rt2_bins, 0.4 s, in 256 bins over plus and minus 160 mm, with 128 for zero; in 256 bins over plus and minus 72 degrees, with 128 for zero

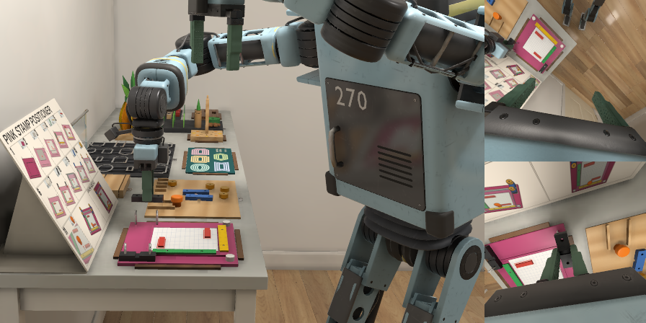R 416 -346 898, 0 -1 -100, -52 -85 1, 21. L 430 -43 1228, 0 0 -100, 0 100 0, 110. Base. Camera 978 879 1325, -54 -81 -25, -84 55 4

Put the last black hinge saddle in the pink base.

0 131 133 121 128 128 130 216 128 128 128 128 128 128 0 128 128 128
